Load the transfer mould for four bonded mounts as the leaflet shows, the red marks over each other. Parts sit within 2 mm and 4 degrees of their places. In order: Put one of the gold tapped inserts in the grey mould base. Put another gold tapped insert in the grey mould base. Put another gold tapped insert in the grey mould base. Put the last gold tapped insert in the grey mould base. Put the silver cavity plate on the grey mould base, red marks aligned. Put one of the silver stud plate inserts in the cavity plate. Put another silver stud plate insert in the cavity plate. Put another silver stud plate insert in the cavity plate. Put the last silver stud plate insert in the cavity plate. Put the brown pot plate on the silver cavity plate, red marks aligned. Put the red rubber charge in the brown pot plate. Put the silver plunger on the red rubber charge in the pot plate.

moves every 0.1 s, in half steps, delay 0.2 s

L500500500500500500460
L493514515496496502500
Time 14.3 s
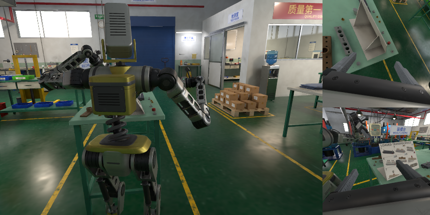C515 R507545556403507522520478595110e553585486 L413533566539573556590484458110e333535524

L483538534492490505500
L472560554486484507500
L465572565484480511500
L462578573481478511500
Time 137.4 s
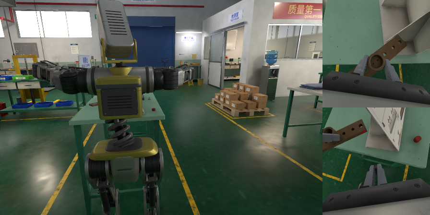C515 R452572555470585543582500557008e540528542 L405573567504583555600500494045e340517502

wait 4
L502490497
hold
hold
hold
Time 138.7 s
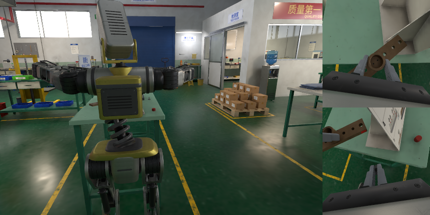C515 R452572554469585543582500558008e540528541 L405572565504583555600500494045e340517500

B486500508
L501494503502500501500 B491500493
B485501478
L504492498 B472501465
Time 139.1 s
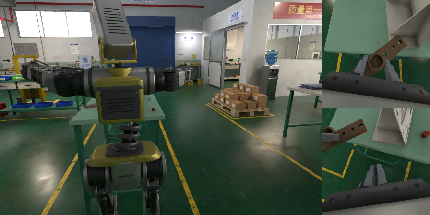C515 R449571543467585542579500561008e537528535 L401572552501583555600500499045e339517485

B459502453
R503496495 L504490493 B449502442
B442503433
R502498497 L503490495 B437504428
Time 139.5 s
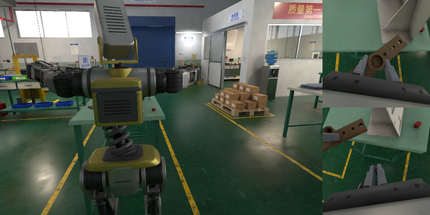C515 R459572534472585544584500554008e547528517 L413572547506583555599500490045e345517485

B434505425
L499492497 B434505424
B437504426
B442504431
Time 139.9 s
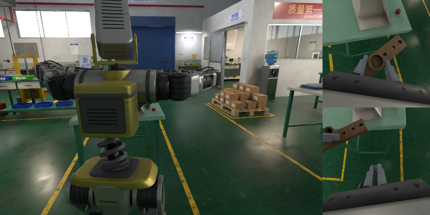C515 R481572505481585549594500535008e563528470 L438572528517583553595500469045e359517482

B448503439
B456502449
B466501461
L497492501 B478501474
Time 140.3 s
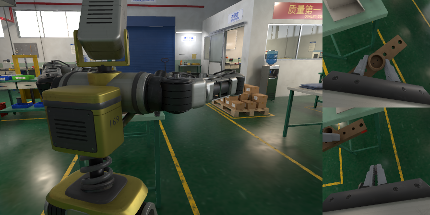C515 R495572474492585552599500515008e568528423 L458572505528583548587500450045e371517476

L496494502 B490501487
R498500503 L496494502 B502500493
B513500488
B523499477
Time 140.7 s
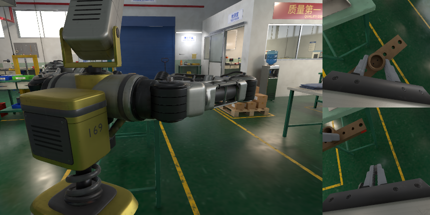C515 R499572460496585553600500507008e568528403 L464572494532583546582500443045e375517473

B531499464
B540498454
B548498445
R503500499 L503494499 B555497437
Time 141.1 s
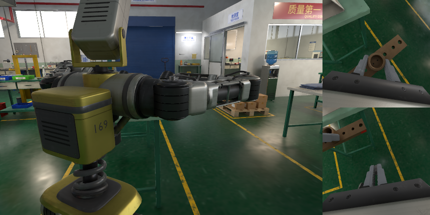C515 R508572465500585553600500500008e573528404 L475572501534583544579500438045e385517485

B561496430
R502500497 L502492497 B565495426
B568495423
B570495420
